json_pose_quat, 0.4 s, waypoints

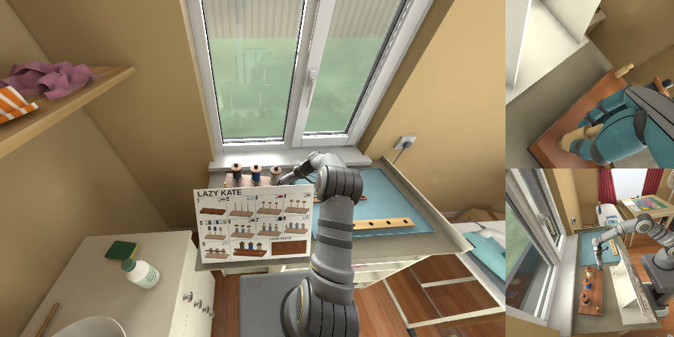R 524 -31 74, 3 2 -100, 5 100 2, 13, tips 13 27 105, 18 52 105, 3 52 105. Base. Camera 22 153 717, 72 -5 -69, -6 -100 0
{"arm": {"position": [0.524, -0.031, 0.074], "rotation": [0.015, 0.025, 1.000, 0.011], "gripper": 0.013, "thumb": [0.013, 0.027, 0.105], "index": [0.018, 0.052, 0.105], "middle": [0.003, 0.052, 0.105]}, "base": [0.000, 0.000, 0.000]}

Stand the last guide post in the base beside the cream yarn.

{"arm": {"position": [0.524, -0.032, 0.062], "rotation": [0.015, 0.025, 1.000, 0.010], "gripper": 0.000, "thumb": [0.014, 0.039, 0.101], "index": [0.017, 0.043, 0.102], "middle": [0.003, 0.048, 0.103]}}
